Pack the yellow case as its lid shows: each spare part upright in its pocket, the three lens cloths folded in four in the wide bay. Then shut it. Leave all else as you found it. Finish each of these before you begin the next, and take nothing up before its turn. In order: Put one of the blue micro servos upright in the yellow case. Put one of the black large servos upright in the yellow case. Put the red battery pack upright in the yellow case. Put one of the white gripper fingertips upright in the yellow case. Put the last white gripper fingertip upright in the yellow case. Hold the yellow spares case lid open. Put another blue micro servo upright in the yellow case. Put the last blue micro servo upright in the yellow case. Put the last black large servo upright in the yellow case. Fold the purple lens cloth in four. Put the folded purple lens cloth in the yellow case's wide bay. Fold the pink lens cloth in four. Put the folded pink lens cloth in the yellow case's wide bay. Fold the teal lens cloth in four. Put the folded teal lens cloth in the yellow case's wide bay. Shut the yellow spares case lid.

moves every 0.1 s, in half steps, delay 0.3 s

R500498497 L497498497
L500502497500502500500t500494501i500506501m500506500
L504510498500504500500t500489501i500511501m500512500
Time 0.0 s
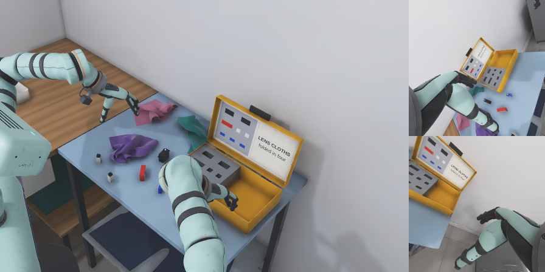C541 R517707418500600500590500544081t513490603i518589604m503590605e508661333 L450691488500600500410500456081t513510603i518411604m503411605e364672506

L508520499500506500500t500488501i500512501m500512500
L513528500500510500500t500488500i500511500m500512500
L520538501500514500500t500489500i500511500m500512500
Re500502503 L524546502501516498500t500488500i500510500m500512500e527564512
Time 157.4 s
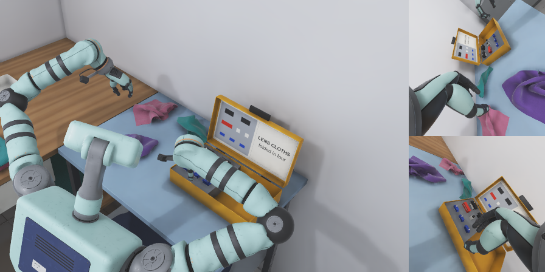C541 R502735480500600500536500593031t513518604i518561605m503561605e549707409 L439723562504597525402500519016t512480604i513441605m506463562e356709526

B502534481
B501526485
B501518490
B501509495
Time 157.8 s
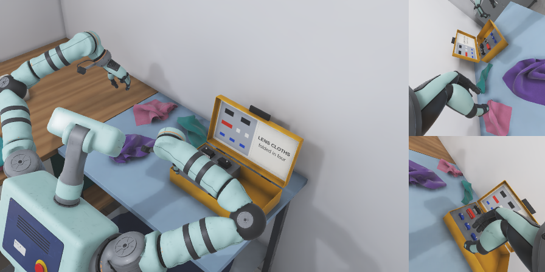C541 R493735485500600500543500590031t513518604i518561605m503561605e535707410 L436722571506597525403500526016t512480604i513441605m506463562e351709542

hold
hold
hold
hold
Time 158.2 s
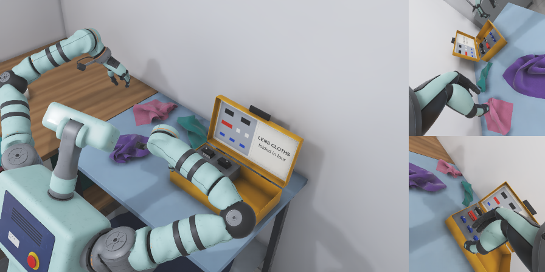C541 R491735486500600500544500590031t513518604i518561605m503561605e531707411 L436722574507597525404500528016t512480604i513441605m506463562e350709546

hold
R498492496 L498490496
R499480494e494480492 L498478493e507494504
R497464495501500498500e489458485 L498462493501500498500e507482501
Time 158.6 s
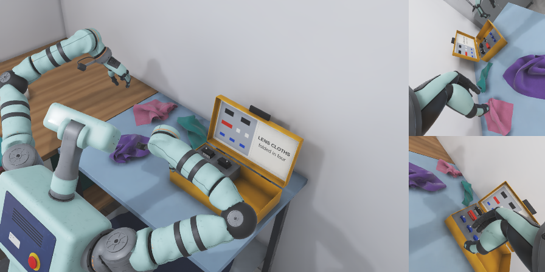C541 R491735486500600500544500590031t513518604i518561605m503561605e531707411 L436722573507597525404500528016t512480604i513441605m506463562e350709546

R495452493e486450486 L495450493e507468498
R495448493501500498500e486448486 L495446493501500498500e513464497
R500448497e487450487 L498450496e513464497
R501454498e488454490 L501454498e511462496
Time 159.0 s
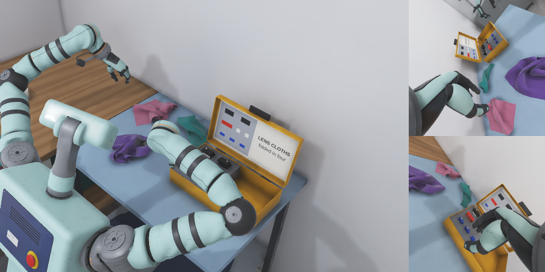C541 R490726485501600501544499590031t513518604i518561605m503561605e529698408 L435713572508596525404500528016t512480604i513441605m506463562e350704546

R500460500e489458491 L503460500e509460495
R498462499e491462492 L500462497502500501500e509466495
R500466497e491464492 L498464499e508470496
R500464497e491464492 L500464497e508466496
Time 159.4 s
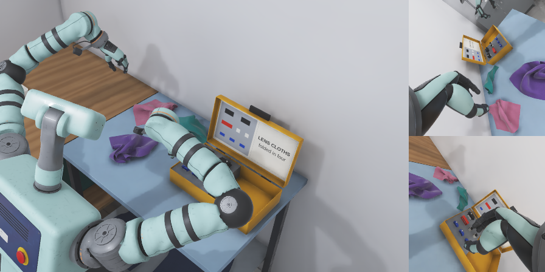C541 R490716485501600501544499590031t513518604i518561605m503561605e526687405 L436703572508596526404500528016t512480604i513441605m506463562e352695544

R500462497e491462492 L500462497e508466494
R500464497e492464494 L500464497e509470495
R500460500e491460495 L501460498e512466495
R500460500e491458495 L500460500e511462493
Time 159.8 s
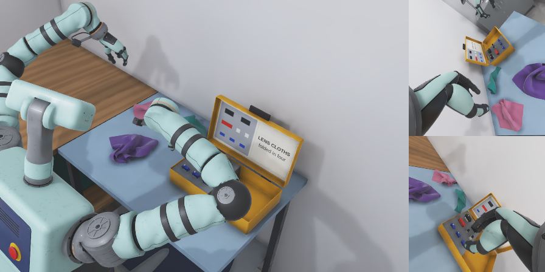C541 R490710485501600501544499590031t513518604i518561605m503561605e523678403 L435697572507596526404500528016t512480604i513441605m506463562e352688543

R501460498e489458494 L501460498500500500500e512462492
R501462498e491462495 L501462498e514468493
R501464498499500502500e493464496 L500464500e515472494
R500466500e493462496 L503466500500500500500e514470493
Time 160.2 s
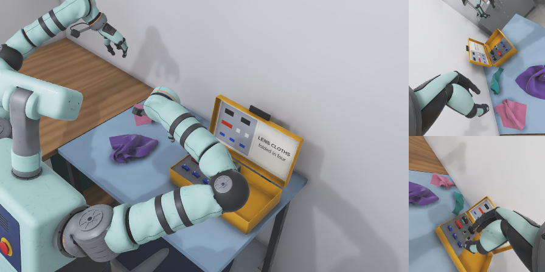C541 R491701485501600501544499590031t513518604i518561605m503561605e521668401 L436688573508596526404500528016t512480604i513441605m506463562e354679541

R500476500e494468498 L503476500e512476495
R500490500e497484500 L500490500e510492500
L501498498499500502500e510504500
hold
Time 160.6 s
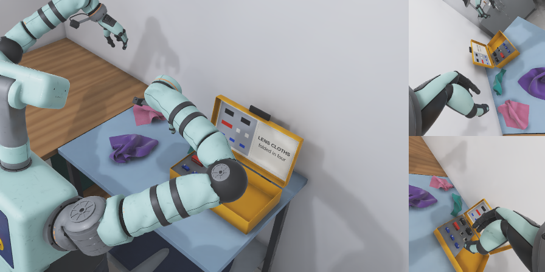C541 R491694486500600501544499590031t513518604i518561605m503561605e519659400 L436682573507596525404500528016t512480604i513441605m506463562e356673540

R503494500
L498492496
hold
Lt500501500i500498500m500500501
